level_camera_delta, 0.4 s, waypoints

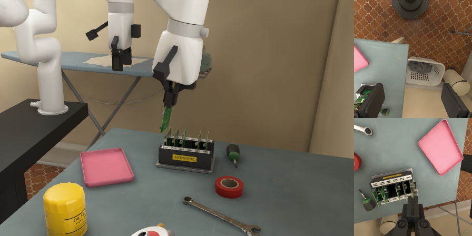R -7 222 735, -16 98 6, -92 -17 35, 1. L -161 199 994, 0 100 0, 12 0 99, 89. Camera 405, 1 35 94, 100 -3 0

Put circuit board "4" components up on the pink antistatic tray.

R392540462522536538499 L500500500
